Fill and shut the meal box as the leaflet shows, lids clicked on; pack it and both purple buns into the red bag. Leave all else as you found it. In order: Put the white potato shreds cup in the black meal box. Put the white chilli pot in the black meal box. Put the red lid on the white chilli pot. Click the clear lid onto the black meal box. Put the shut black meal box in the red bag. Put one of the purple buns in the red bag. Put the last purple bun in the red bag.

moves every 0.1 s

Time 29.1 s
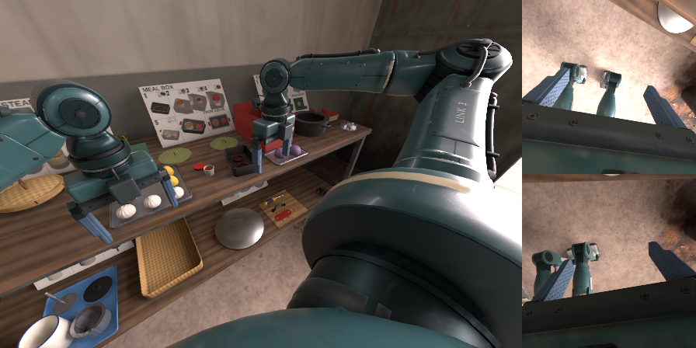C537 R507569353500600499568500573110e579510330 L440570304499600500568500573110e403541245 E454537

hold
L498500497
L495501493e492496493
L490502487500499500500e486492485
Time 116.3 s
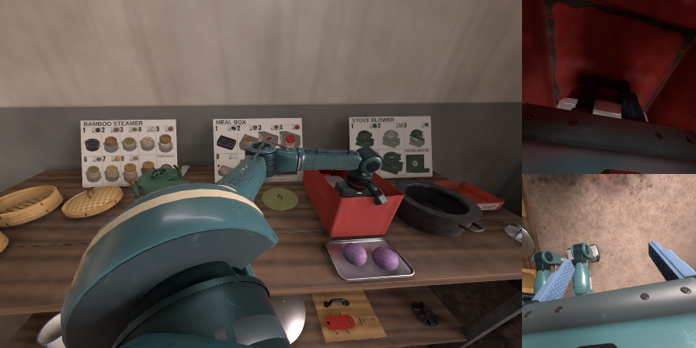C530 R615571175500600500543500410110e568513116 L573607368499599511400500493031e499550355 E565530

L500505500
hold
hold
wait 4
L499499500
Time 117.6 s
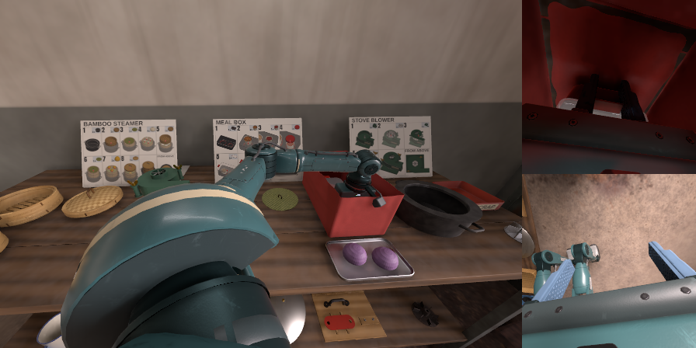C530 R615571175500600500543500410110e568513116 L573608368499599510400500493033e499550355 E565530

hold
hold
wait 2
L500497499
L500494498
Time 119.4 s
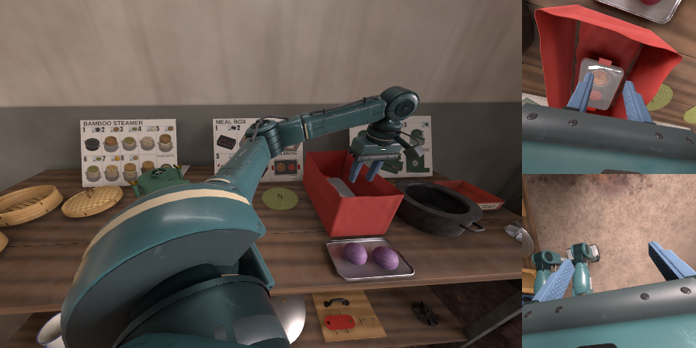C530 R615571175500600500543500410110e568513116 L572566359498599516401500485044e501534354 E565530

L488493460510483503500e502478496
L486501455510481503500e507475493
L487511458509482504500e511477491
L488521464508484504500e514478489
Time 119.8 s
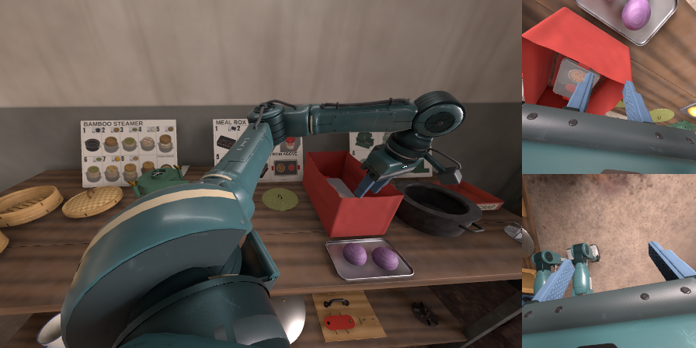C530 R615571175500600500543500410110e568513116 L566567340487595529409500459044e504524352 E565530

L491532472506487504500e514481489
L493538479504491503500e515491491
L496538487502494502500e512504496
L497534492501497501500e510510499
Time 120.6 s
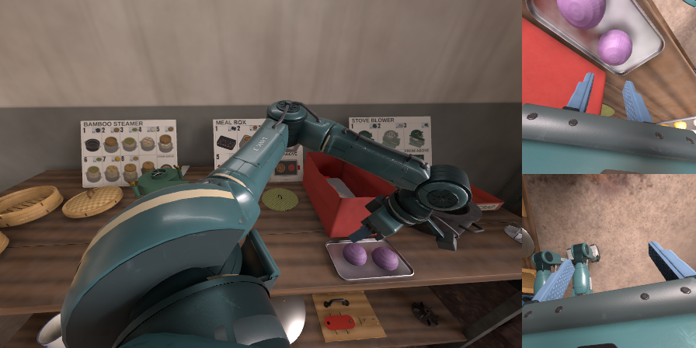C530 R615571175500600500543500410110e568513116 L563590329477591534417500445044e513523348 E565530

L500500500
hold
L500500500500499500528
L500502499500497500500
L500504499500495500500
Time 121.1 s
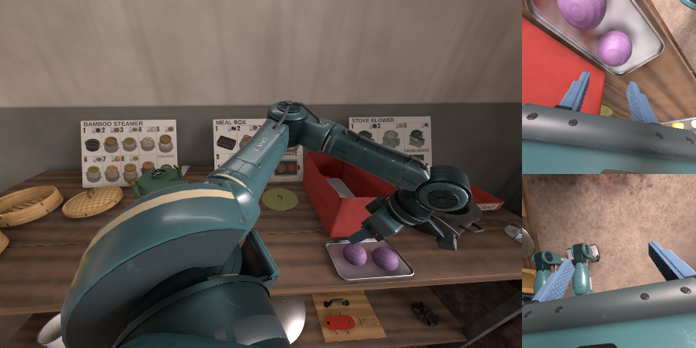C530 R615571175500600500543500410110e568513116 L563590329477591533418500442060e513523348 E565530

L499508498500492500500
L499514498500489500500
L500521498500491500500
L500526499500495500500
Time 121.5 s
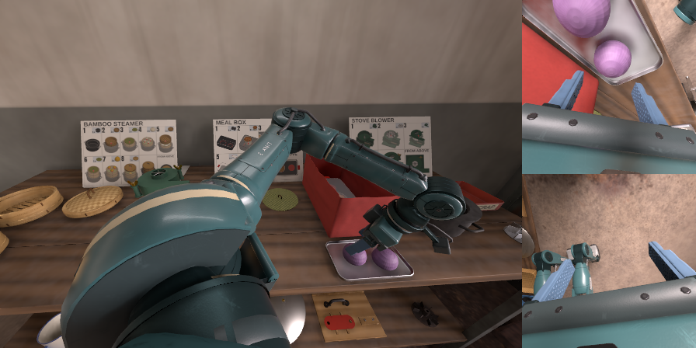C530 R615571175500600500543500410110e568513116 L563598328472591530427500432072e515527348 E565530

L500525499500498500500
L500521499500499500500
L500514500
L500507500
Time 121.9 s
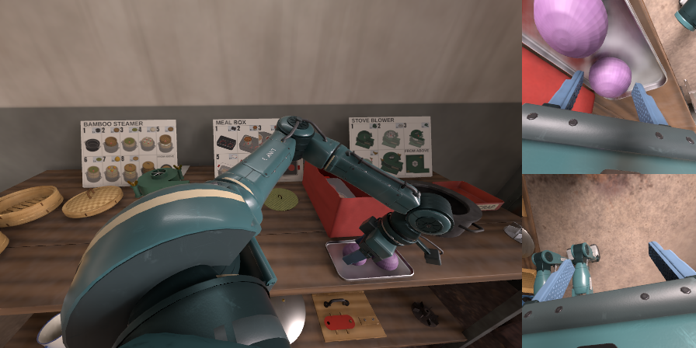C530 R615571175500600500543500410110e568513116 L562606328472591529428500431072e517531348 E565530

L500502500
hold
hold
L500500501500500500477
hold
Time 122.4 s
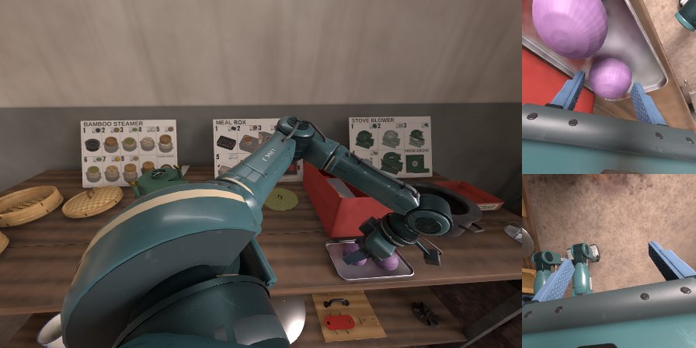C530 R615571175500600500543500410110e568513116 L562606328472591529428500431064e517532348 E565530

L500500500
Le502496498
hold
L500500500500500500497
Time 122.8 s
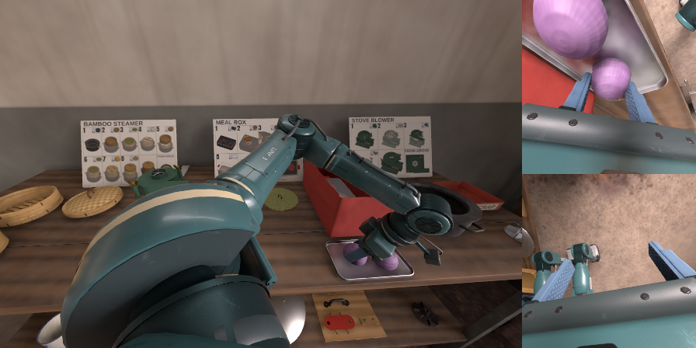C530 R615571175499600500543500410110e568513116 L563606328472591530428500431046e517530347 E565530

hold
hold
hold
hold
L500494500
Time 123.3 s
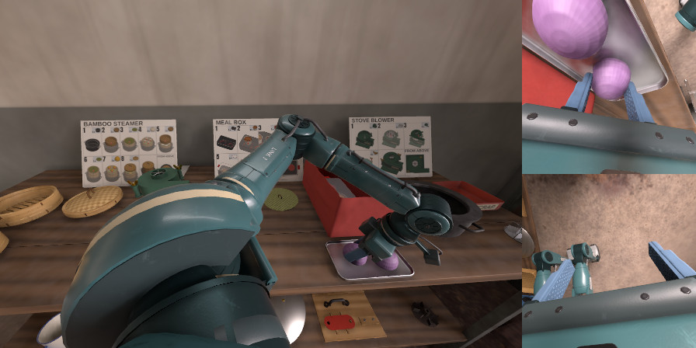C530 R615571175500600500543500410110e568513116 L562606328472591529428500431046e517530347 E565530

L500486500500500500505
L500477500
L500470500500500500497
L500466499
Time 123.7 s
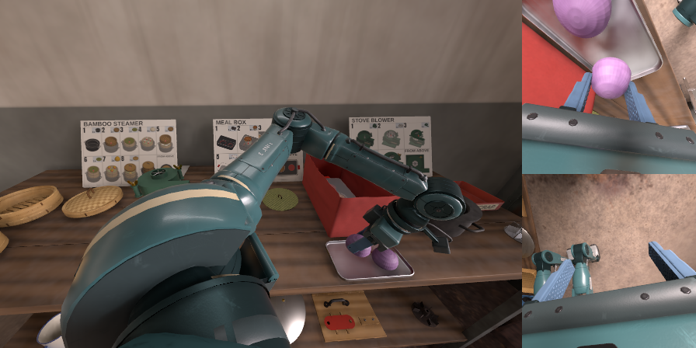C530 R615571175500600500543500410110e568513116 L562595328472591529428500431049e515527348 E565530

L500467500
L500475500
L500484500
L500492500
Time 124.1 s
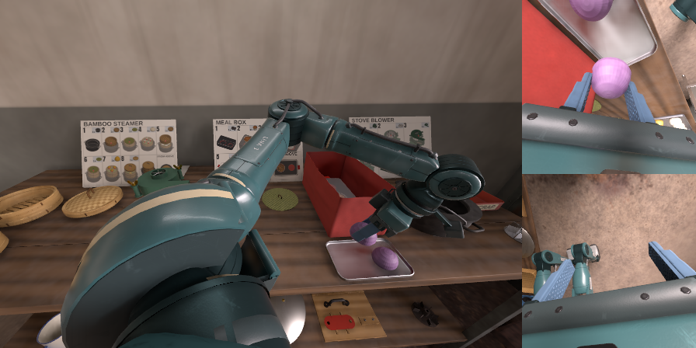C530 R615571175500600500543500410110e568513116 L562585328472591529428500431049e513522347 E565530

L500497500
hold
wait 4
L501501500
hold
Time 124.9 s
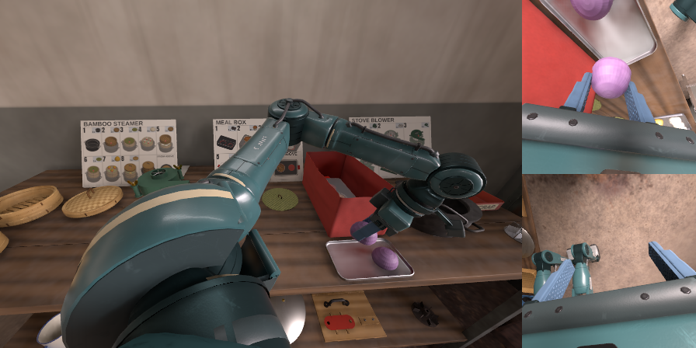C530 R615571175500600500543500410110e568513116 L562585328472591529428500431049e514522347 E565530

hold
hold
L500495501500501500500e498494499
L500488503
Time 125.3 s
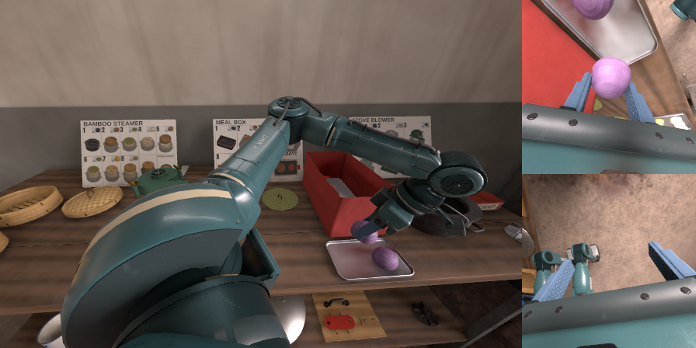C530 R615571175499600500543500410110e568513116 L563583328472591530427500431049e513521347 E565530

L501478506500502500500e495487498
L501470510500502500500e492479496
L502465516500504500500e489480497
L503464523500506500500e487481497
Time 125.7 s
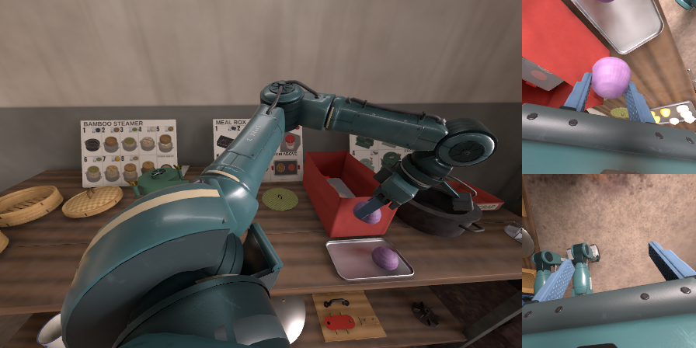C530 R615571175500600500543500410110e568513116 L563572333473591531425500434049e510514346 E565530

L504471531500508500500e486483498
L505479539501510500500e486492502
L506489547501513500500e487501506
L507496552500514500500e488506507
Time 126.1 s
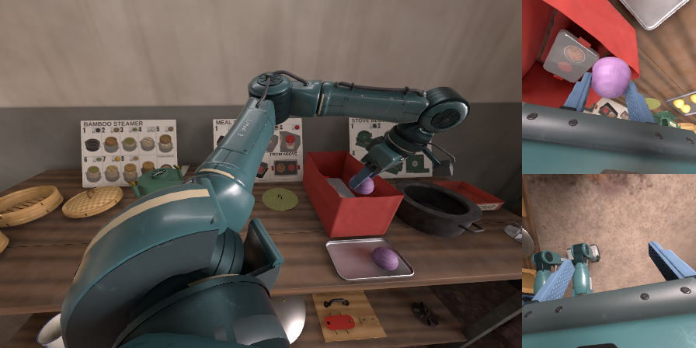C530 R615571175500600500543500410110e568513116 L565562352479591535414499449049e504510347 E565530

L507499554500515500500e489508507
L507500555501515499500
L507500555501515499500
L507500555501515500500
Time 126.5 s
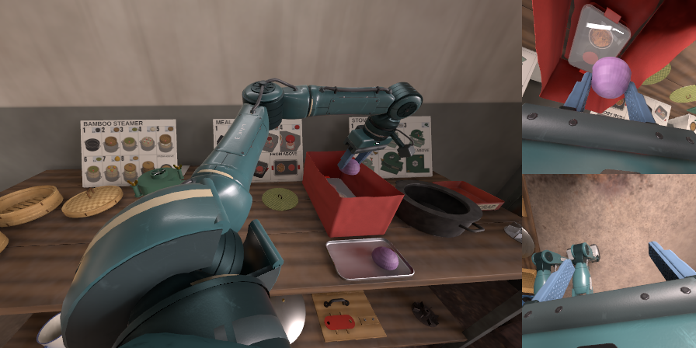C530 R615571175500600500543500410110e568513116 L568562377487592538405499469049e500514349 E565530

L508500554501515500500
L508500552501515499500
L507500545501513499500
L506500537501510499500
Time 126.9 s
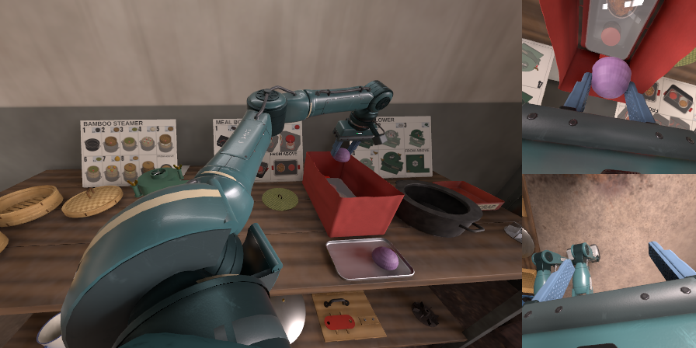C530 R615571175500600500543500410110e568513116 L570562398495592540401500489049e502518350 E565530

L505500525501507500500
L503500515501505500500
L502500507
hold
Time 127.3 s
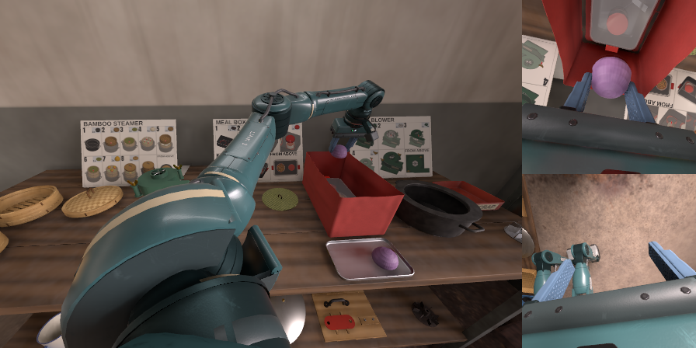C530 R615571175500600500543500410110e568513116 L571562404498591541400500495049e505519350 E565530

L501500500
hold
L500501500
L499504499
L499508499
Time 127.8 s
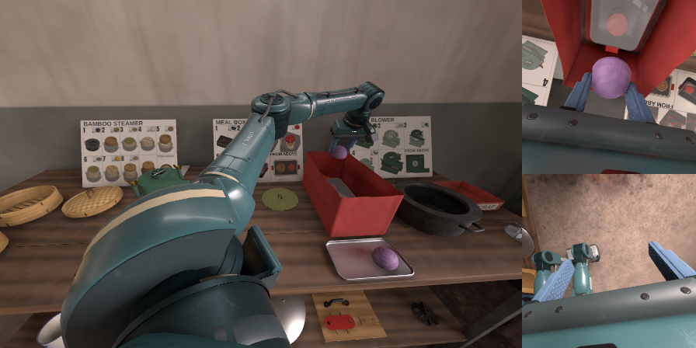C530 R615571175500600500543500410110e568513116 L571563404498591541400500495049e504520350 E565530

L498516499
L498524499e494507504
L498530499e495508504
L499531499e497508503
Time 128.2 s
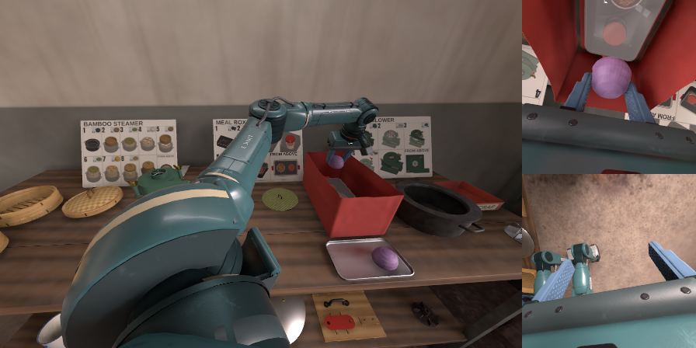C530 R615571175500600500543500410110e568513116 L570574403498591541400500495049e502523352 E565530

L500533499
L500533500
L500530500
L500526500
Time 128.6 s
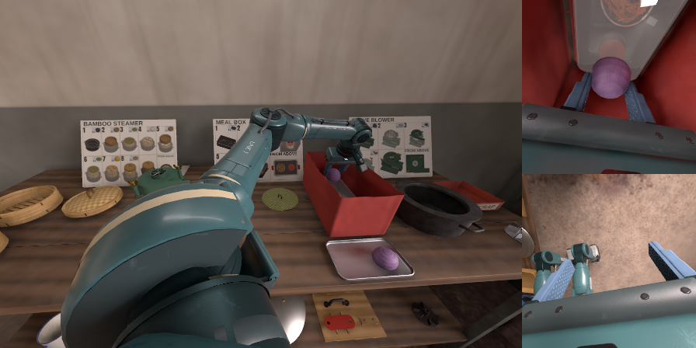C530 R615571175500600500543500410110e568513116 L570588403498591541400500495049e502528353 E565530

L500521500
L500515500
L500509500
L500504500
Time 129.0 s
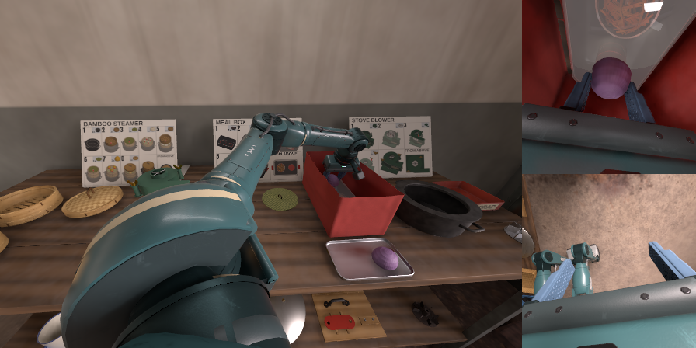C530 R615571175500600500543500410110e568513116 L570594403498591541400500495049e503531354 E565530

L500501500
hold
hold
L500500500499500500520
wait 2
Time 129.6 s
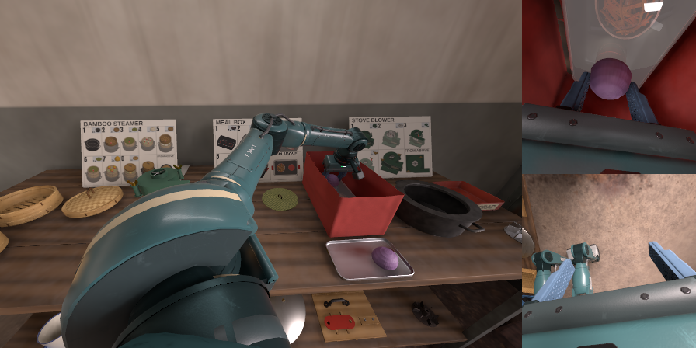C530 R615571175500600500543500410110e568513116 L570594403498591540400500495058e503531354 E565530

hold
hold
hold
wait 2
L501496500
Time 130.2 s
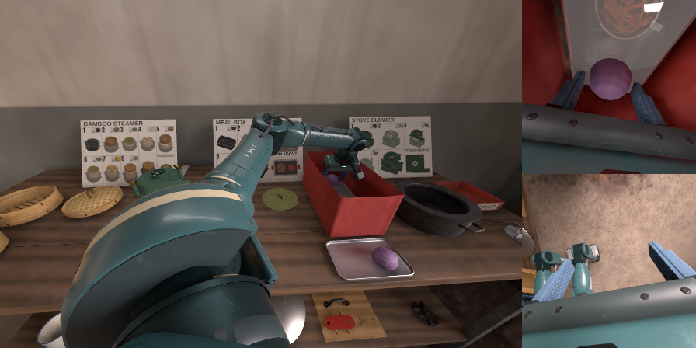C530 R615571175500600500543500410110e568513116 L570594403498591540400500495069e503531354 E565530

L500491500
L500483500
L500476500
L500468500e499485497
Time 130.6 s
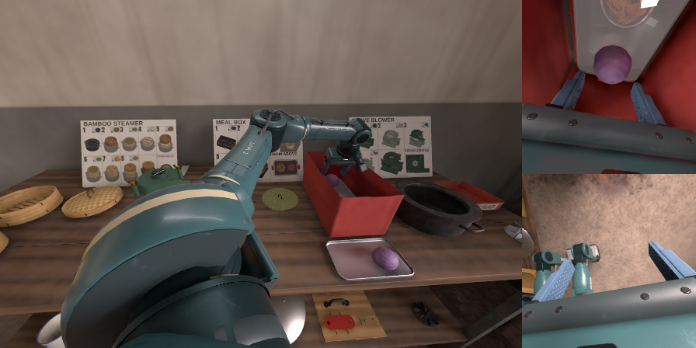C530 R615571175500600500543500410110e568513116 L570585403498592540400500495069e502529353 E565530

L500462499
L500461496500498500500
L501465492499497500500
L502471483498494500500
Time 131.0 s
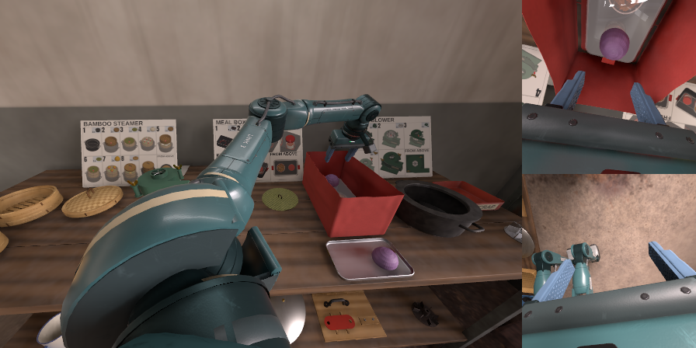C530 R615571175500600500543500410110e568513116 L570569401497592539400500491069e502522352 E565530

L503479473496490500500
L504488463494486499500
L505495455493483499500e507490494
L506499449492481498500
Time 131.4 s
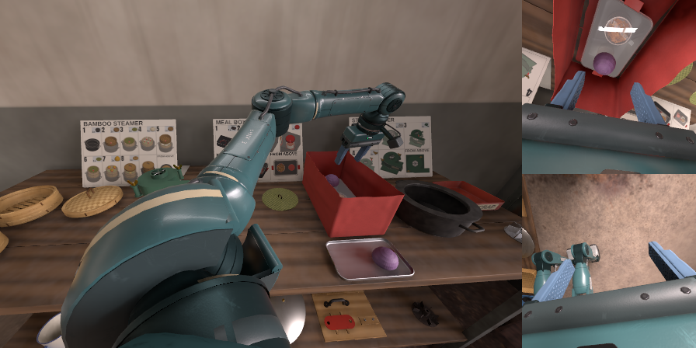C530 R615571175500600500543500410110e568513116 L573564383491595530405500469069e505518349 E565530

L507500446492479497500
L507501446492479497500
L507502445492479497500e506496496
L508502445492480496500e505495496
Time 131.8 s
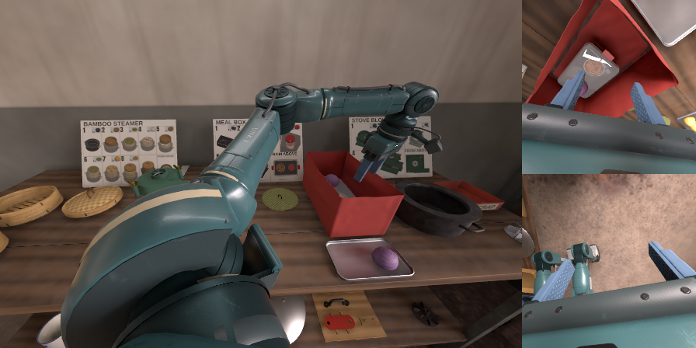C530 R615571175500600500543500410110e568513116 L576565359489598516419500441069e507516348 E565530

L508502446493480495500e504497497
L508504448493480495500e504499498
L508507451494481495500e504500498
L508516457495484495500e504503499
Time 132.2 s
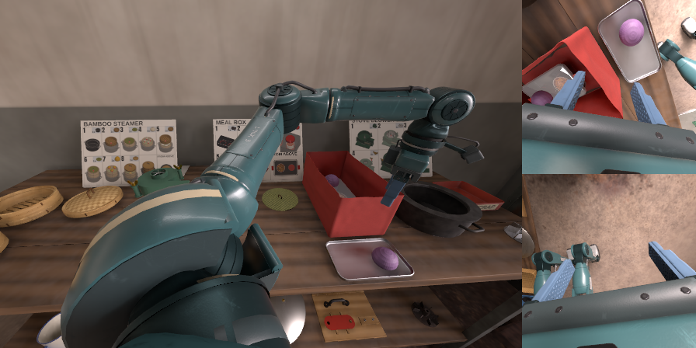C530 R615571175499600500543500410110e568513116 L580567337494600505440500420069e509515347 E565530

L506524465496487495500e503506501
L505533473497489496500e504510502
L503539481498492497500e505513503
L502537487498495498500e504513503
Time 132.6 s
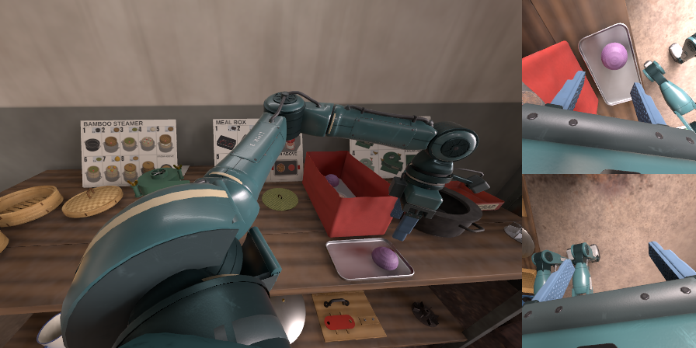C530 R615571175500600500543500410110e568513116 L582582326499600501452501412069e511519347 E565530

L501531491498497499500
L501523494499498499500
L501515496
hold
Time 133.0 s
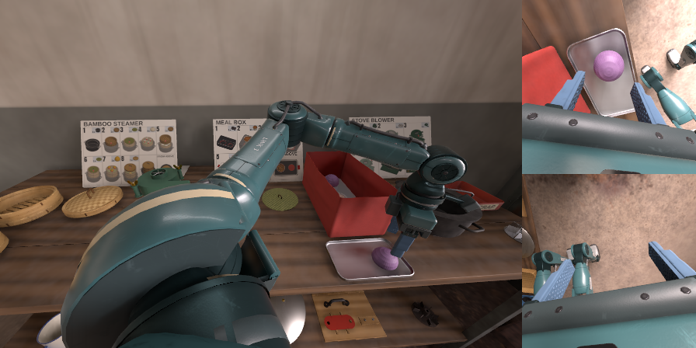C530 R615571175500600500543500410110e568513116 L582591324500600500455500411069e513523348 E565530

L500502500
L500500500
hold
L500501500500500500504
L500505500
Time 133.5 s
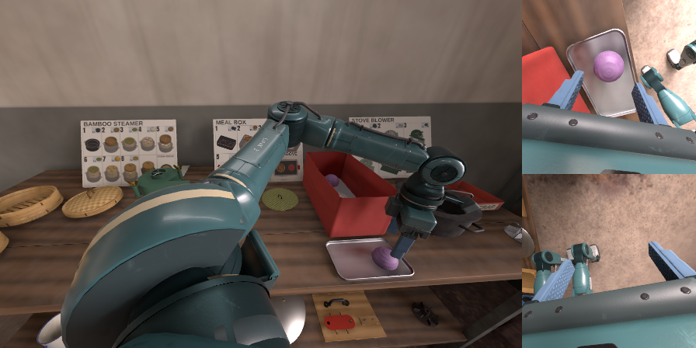C530 R615571175500600500543500410110e568513116 L583591324500600500454500411073e513523348 E565530

L500511500
L500520500
L500527500
L500528500e504509500
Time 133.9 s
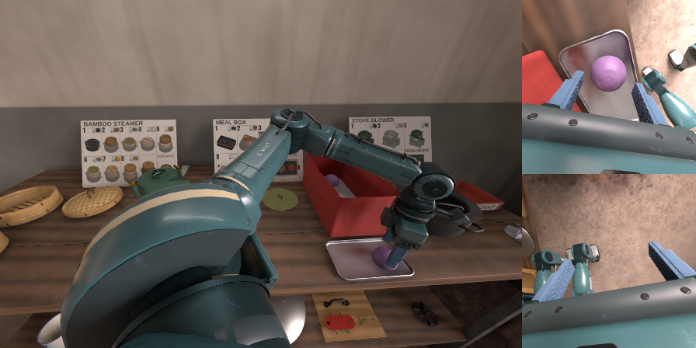C530 R615571175500600500543500410110e568513116 L582601324500600500454500411073e514527348 E565530

L501523500
L501515500
L500508500
hold
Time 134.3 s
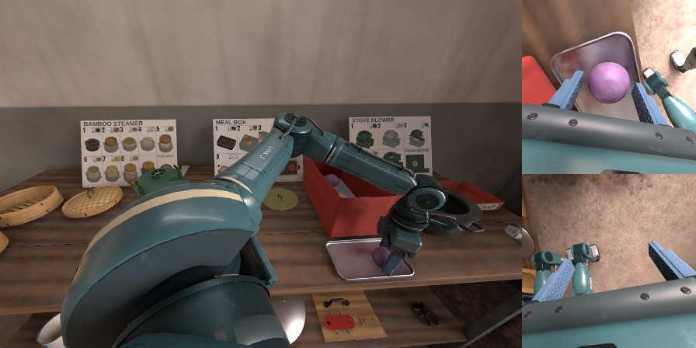C530 R615571175500600500543500410110e568513116 L583607324500600500454500411073e516530348 E565530

hold
L500500500
hold
L500500500500499500476
hold
L500500500500500500500
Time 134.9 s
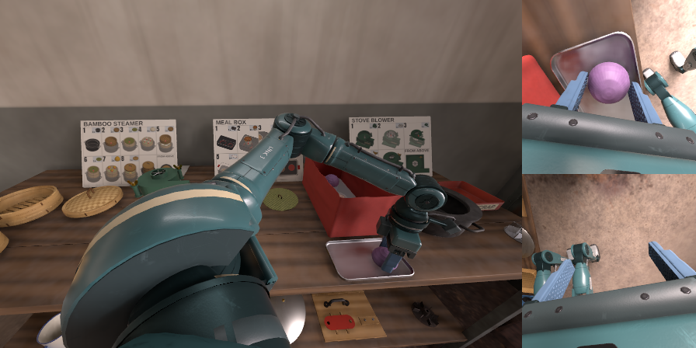C530 R615571175500600500543500410110e568513116 L583607324500600500455500411057e516530348 E565530

hold
hold
hold
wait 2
L500494500
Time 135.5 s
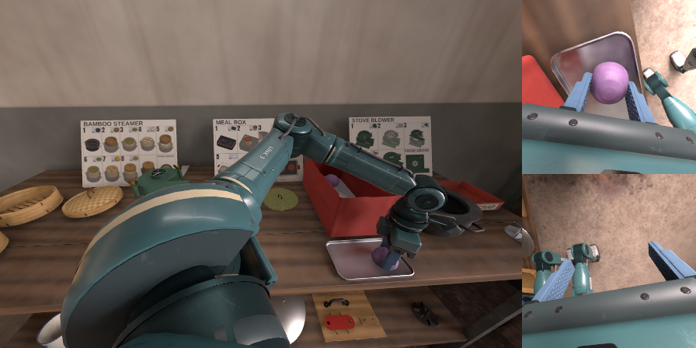C530 R615571175500600500543500410110e568513116 L582607324500600500455500411049e516530348 E565530

L500486500
L500477500
L500470500
L500466500e496484498
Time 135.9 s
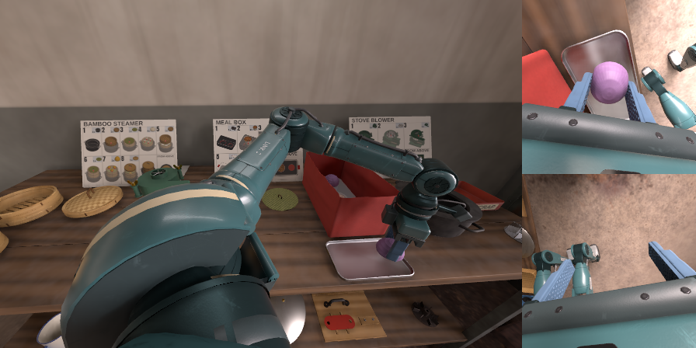C530 R615571175500600500543500410110e568513116 L583595324500600500455500411049e514526348 E565530

L500468500e495484498
L500475500
L500483500
L500492500
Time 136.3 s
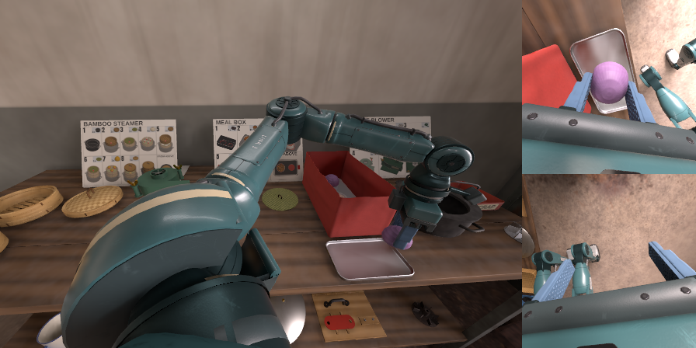C530 R615571175500600500543500410110e568513116 L583586324500600500455500411049e512521348 E565530

hold
L500500500
hold
L500499500
L500496502
L499490504500501500500
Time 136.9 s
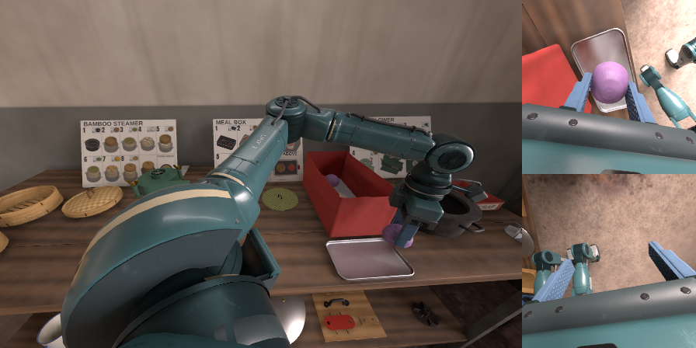C530 R615571175500600500543500410110e568513116 L582584324500600500455500411049e512521347 E565530

L499481507500502500500
L499474510500503500500
L497469515500504500500
L496466521500506500500e490488500
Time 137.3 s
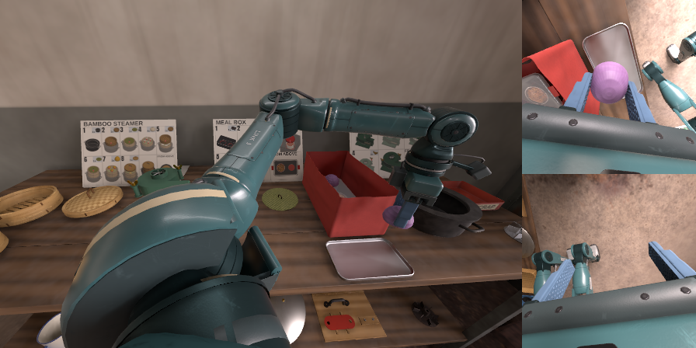C530 R615571175500600500543500410110e568513116 L581572330500600500450500413049e509518348 E565530

L494470528500508500500
L493477534500509500500
L493486541501510500500
L492492546501512500500
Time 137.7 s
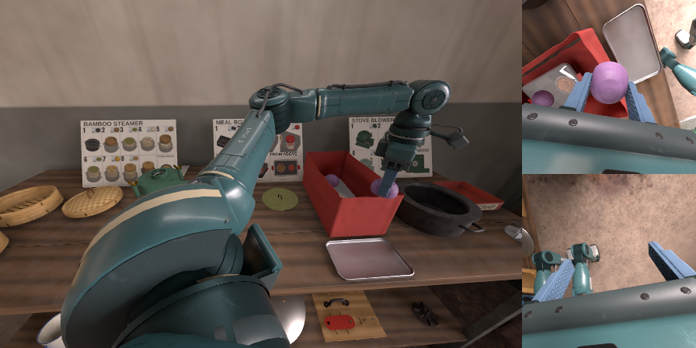C530 R615571175500600500543500410110e568513116 L578563346500600500438500422049e504517349 E565530

L491497548500513500500e491503504
L491500549500513500500
L492500548501513500500
L492500546501512500500
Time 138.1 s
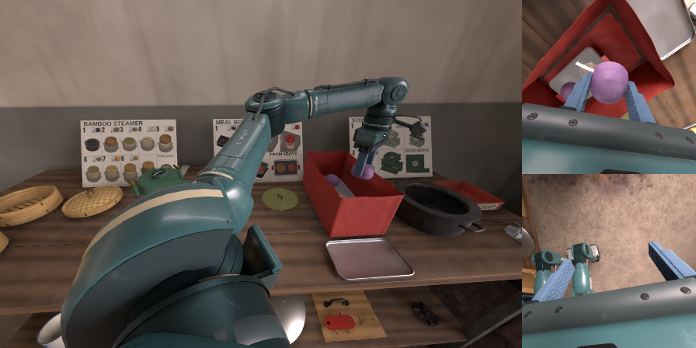C530 R615571175500600500543500410110e568513116 L574563367500600500424500436049e502519351 E565530

L493500540501510500500
L494501532501508500500
L496501521501506500500
L498500513501504500500
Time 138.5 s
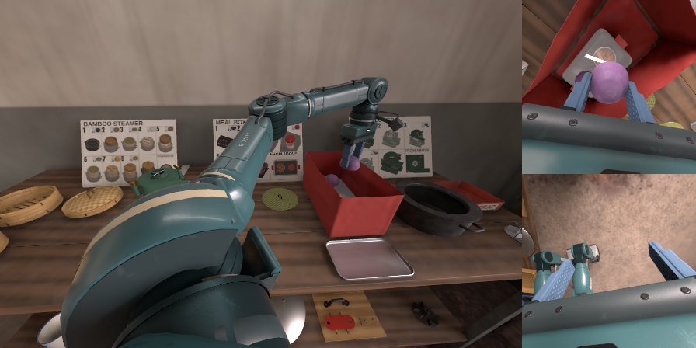C530 R615571175500600500543500410110e568513116 L571563379500600500417500445049e503521351 E565530

L499499506
L500500502
hold
L500500500
hold
L500503500
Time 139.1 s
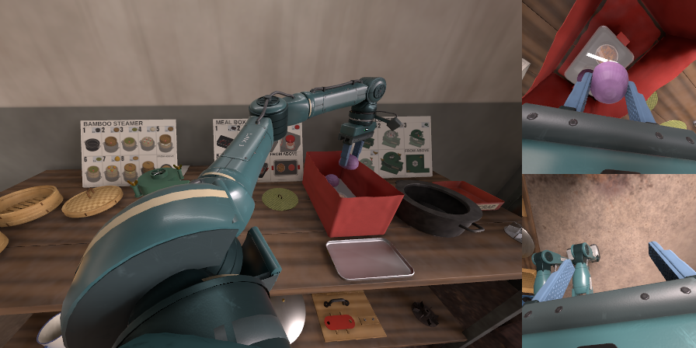C530 R615571175500600500543500410110e568513116 L571563381500600501416500445049e504521351 E565530

L501508500
L501517500499500500500e498503501
L501524501
L500528501
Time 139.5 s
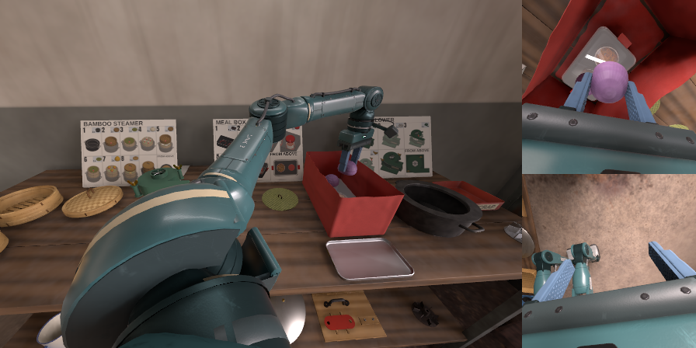C530 R615571175500600500543500410110e568513116 L572570381500600500416500445049e503523352 E565530

L500532500
L500533500
L500532500
L500530500
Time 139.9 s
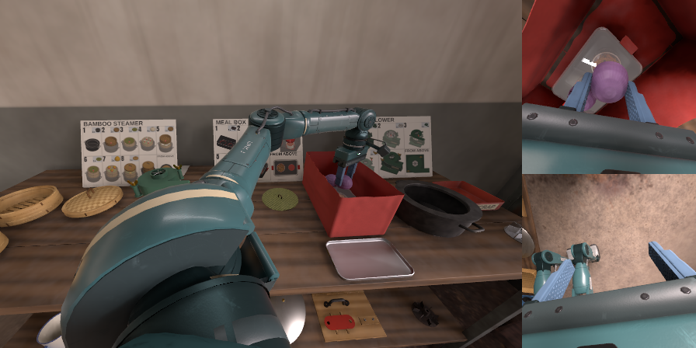C530 R615571175500600500543500410110e568513116 L571584381500600500416500445049e502529353 E565530

L500526500
L500520500e501505501
L500514500e500501500
L501508499
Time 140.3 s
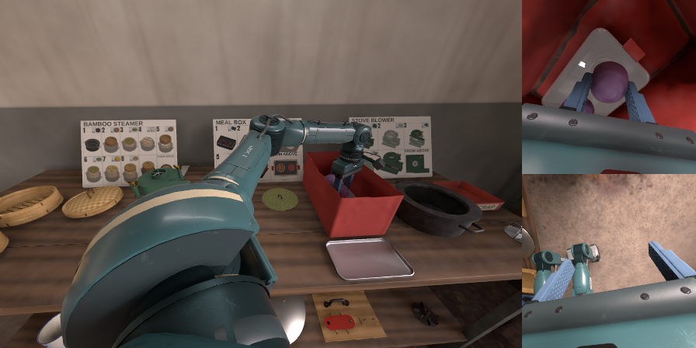C530 R615571175500600500543500410110e568513116 L571594381500600500416500445049e502532354 E565530

L500504500
L500502500
hold
hold
